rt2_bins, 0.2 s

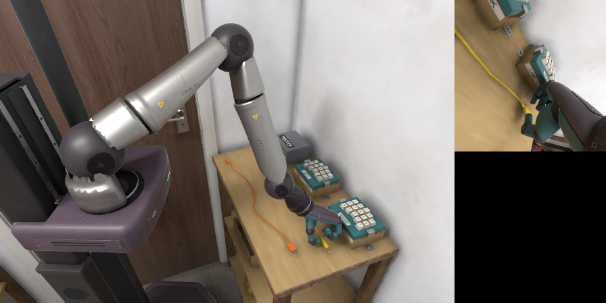R 566 77 813, 16 -44 -88, 94 34 0, 12, tips 17 28 106, 17 65 107, 6 43 74, -10 40 66, -22 39 60. Base. Camera 370 -412 1508, -10 80 -60, 100 7 -7

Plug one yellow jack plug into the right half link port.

0 128 128 123 128 128 125 224 128 128 128 128 128 128 128 128 128 128 128 128 128 128 128 128 128 128
